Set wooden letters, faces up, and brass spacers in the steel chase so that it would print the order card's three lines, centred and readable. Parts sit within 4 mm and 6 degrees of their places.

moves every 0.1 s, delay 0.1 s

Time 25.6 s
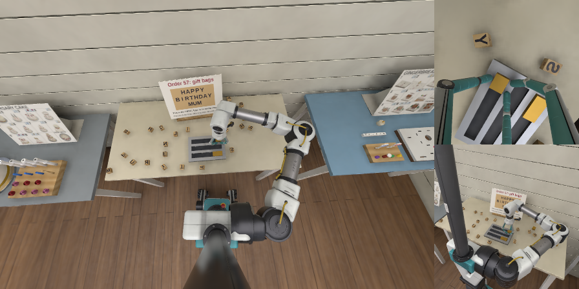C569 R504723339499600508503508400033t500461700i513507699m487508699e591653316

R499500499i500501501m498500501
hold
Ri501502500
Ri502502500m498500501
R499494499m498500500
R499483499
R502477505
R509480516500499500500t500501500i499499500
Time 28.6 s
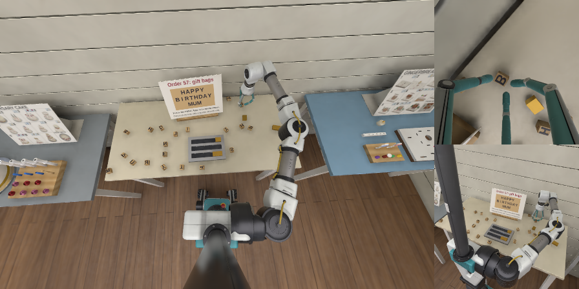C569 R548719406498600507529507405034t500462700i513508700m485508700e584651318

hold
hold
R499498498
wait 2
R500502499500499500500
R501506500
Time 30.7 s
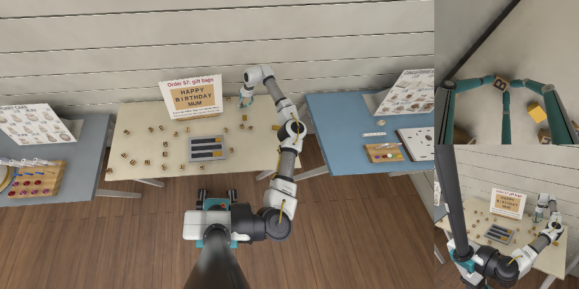C569 R548725407498600507530507405030t500465700i512507701m486507701e584654319

Rt500505499i496497499m504498499
Rt500506500i496496499m504496499
Rt500505500i497495499m504496499
Ri497494498m504495498
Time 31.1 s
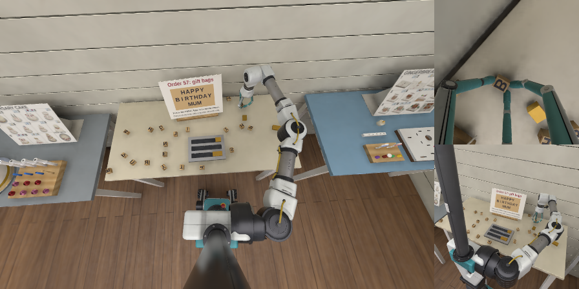C569 R548725407498600507530507405025t500467700i509507701m490507701e584654319

Rt500506499i497494498m503494498
Rm503494498
hold
hold
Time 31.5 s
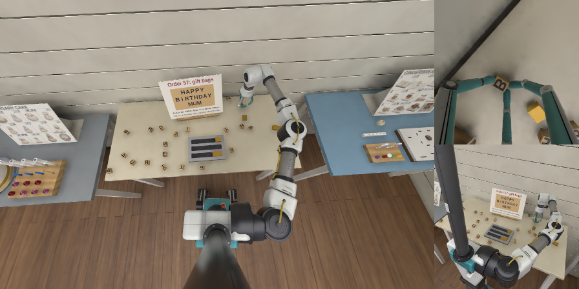C569 R548725407498600507530507405023t500467700i508506700m491506700e584654319

R499484498
R498471497500499500500
R495465491500491499500
R489470481500481498500
R482480469500466497500
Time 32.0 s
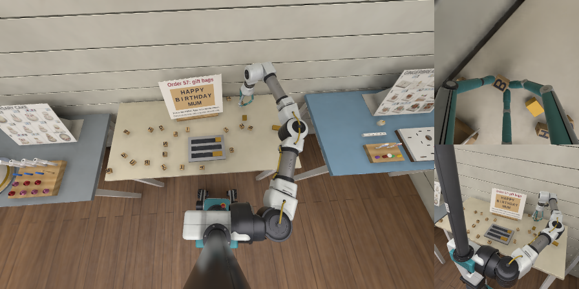C569 R547718405498600507534507406023t500467700i508506700m491506700e585650318

R476488458500455497500
R473492451500447496500e523496490
R471494448500443496500e521496490
R470495448500442496500
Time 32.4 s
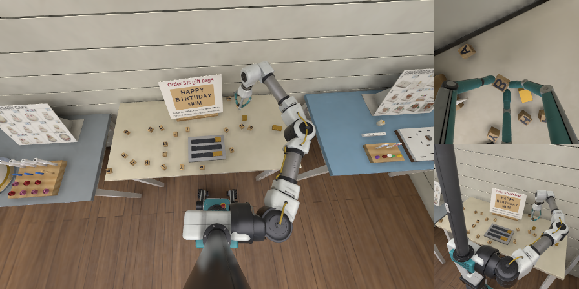C569 R540714393499600507574505433023t500467700i508506700m491506700e592648314

R470496447499442496500
R470497447499442496500
R471497448499442497500
R470498448499442497500
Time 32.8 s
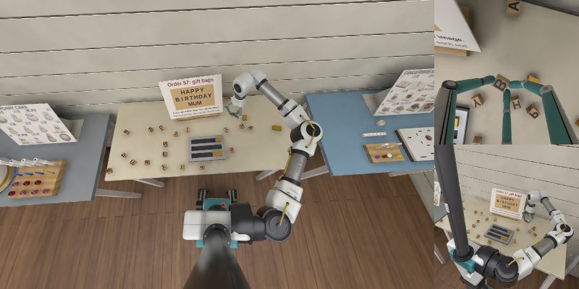C569 R531713379499600506598502482023t500467700i508506700m491506700e595648313

R470499447498442497500
R470501447498441497500
R470502447499441497500
R470502448499441497500
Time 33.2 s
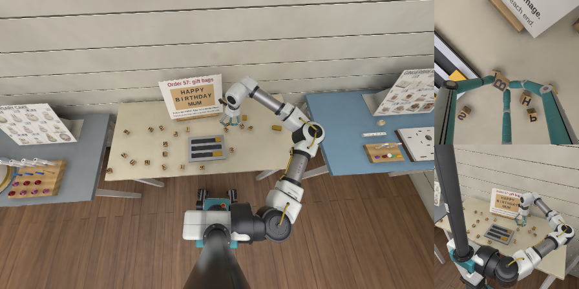C569 R522713363499600505589498545023t500467700i508506700m491506700e597648312

R470503448499442497500
R470503448499442497500e490500505
R471504449499443497500
R475503456499451498500
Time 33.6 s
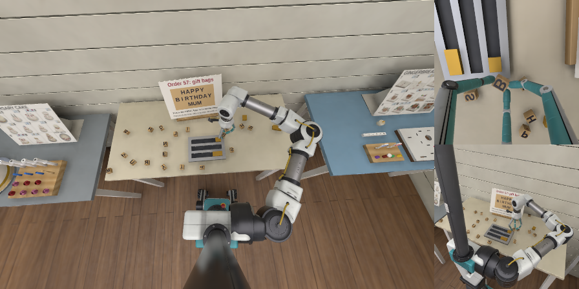C569 R511714345500600504537496593023t500467700i508506700m491506700e594649314

R480502464499461499500
R487502477499475499500
hold
hold
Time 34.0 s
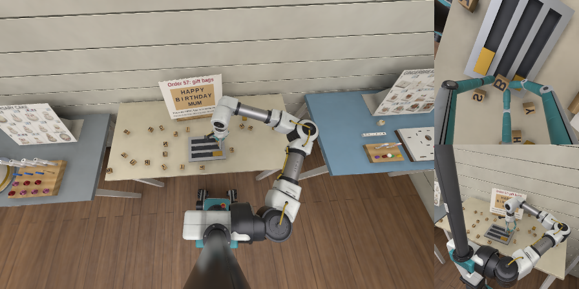C569 R505715335500600504496496600023t500467700i508506700m491506700e591649315

R499499498499499500500
hold
hold
R499506500501500500500
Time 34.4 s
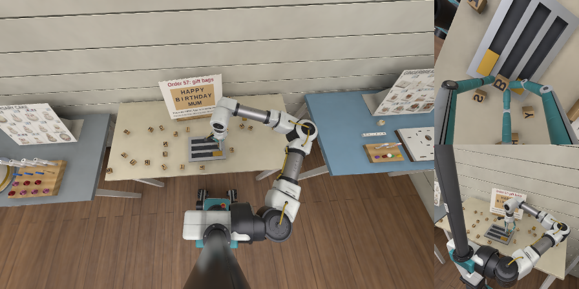C569 R505716334500600503494497600023t500467700i508506700m491506700e591649315

R499512501502500500500
R499515501
R499513501
R499508499
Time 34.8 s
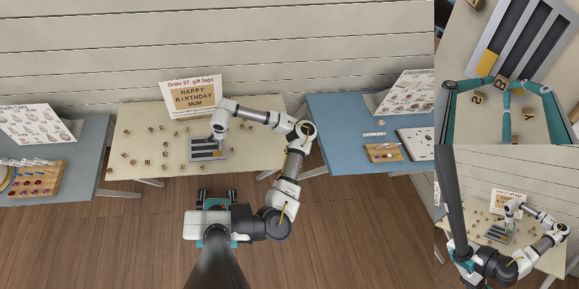C569 R505719335500600504494496600023t500467700i508506700m491506700e592651315

R499504497
hold
R500501497
R500503499498500500500
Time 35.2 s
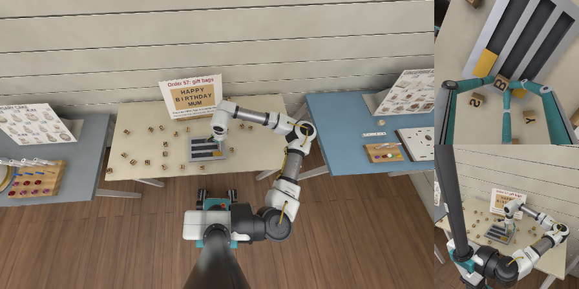C569 R505721335500600504494496600023t500467700i508506700m491506700e592652315

R501505501495500500500
R500505503493501500500
R500504503493500500500
R499502502495500500500
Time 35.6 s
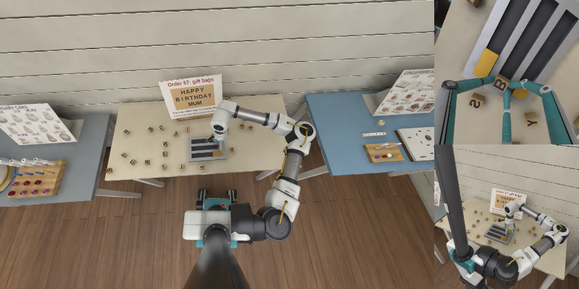C569 R505722335500600499494501600023t500467700i508506700m491506700e591654315

hold
hold
hold
hold
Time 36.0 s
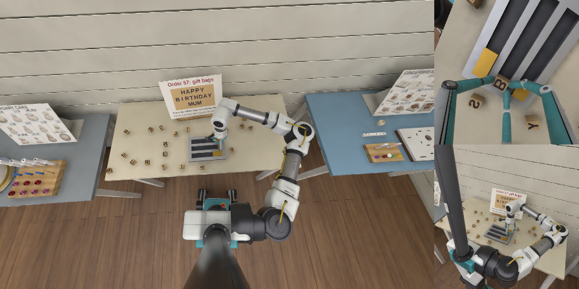C569 R505723335500600496494504600023t500466700i508505700m491505700e591654316

hold
R500500499
R500500500
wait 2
R499499499500500499500
hold
